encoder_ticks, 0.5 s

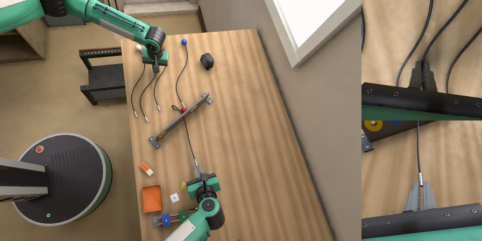R joints 67 42 -74 62 118 -61 90, 751 -253 850, 17 70 -70, 97 -1 23, 7. L joints 78 31 -92 66 83 -79 102, 726 246 816, 0 0 -100, -91 41 0, 4. Torso joints 610. Camera 588 -281 1655, 19 28 -94, 94 -32 10
2811,2523,1202,2759,3395,1356,3070,7,2941,2406,1005,2804,2997,1152,3208,4,610

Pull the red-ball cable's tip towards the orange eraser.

2813,2534,1218,2716,3402,1311,3032,0,2946,2407,1008,2808,2999,1145,3210,18,610
